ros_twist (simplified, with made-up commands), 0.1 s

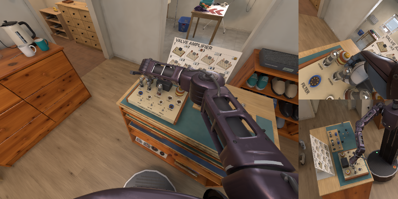R 639 47 128, 0 0 -100, 99 -15 0, 20, tips 11 22 104, 20 55 105, 6 56 105, -9 36 47, -19 35 43. Base. Head 5 52. Camera 123 5 610, 62 5 -79, 8 -100 0

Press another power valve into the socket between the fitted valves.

twist: {linear: {x: -0.007, y: 0.001, z: -0.024}, angular: {x: 0.00, y: 0.00, z: 0.00}}
gripper: {position: 0.005}
thumb: {thumb_x: 0.000, thumb_y: 0.000, thumb_z: 0.000}
index: {index_x: 0.000, index_y: 0.000, index_z: 0.000}
middle: {middle_x: 0.000, middle_y: 0.000, middle_z: 0.000}
ring: {ring_x: 0.000, ring_y: 0.000, ring_z: 0.000}
little: {little_x: 0.000, little_y: 0.000, little_z: 0.000}
cmd_vel: {linear: {x: 0.000, y: 0.000}, angular: {z: 0.00}}
head: {pan: 0.00, tilt: 0.00}
